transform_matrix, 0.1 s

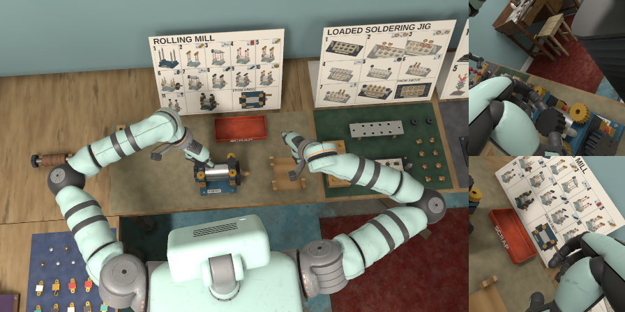R 412 -220 210, -1 0 -100, 93 35 -1, 23, tips 13 15 90, 13 64 92, 5 37 62. L 407 46 178, -3 2 -100, 41 91 1, 15, tips 14 -20 91, 17 -57 93, 5 -38 52. Base. Camera 19 -16 1364, 32 -3 -95, -8 -100 1
right matrix: -0.355 0.935 -0.007 0.412 0.935 0.355 -0.004 -0.220 -0.001 -0.008 -1.000 0.210; gripper: 0.023; thumb: 0.013 0.015 0.090; index: 0.013 0.064 0.092; middle: 0.005 0.037 0.062
left matrix: -0.913 0.407 -0.030 0.407 0.406 0.914 0.022 0.046 0.036 0.008 -0.999 0.178; gripper: 0.015; thumb: 0.014 -0.020 0.091; index: 0.017 -0.057 0.093; middle: 0.005 -0.038 0.052
base: 0.000 0.000 0.000

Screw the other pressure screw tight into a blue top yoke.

right matrix: -0.355 0.935 -0.008 0.412 0.935 0.355 -0.005 -0.219 -0.002 -0.009 -1.000 0.210; index: 0.014 0.064 0.092; middle: 0.005 0.037 0.061
left matrix: -0.709 0.704 -0.035 0.408 0.704 0.710 0.017 0.046 0.037 -0.013 -0.999 0.178; gripper: 0.000; thumb: 0.014 -0.027 0.088; index: 0.017 -0.042 0.086
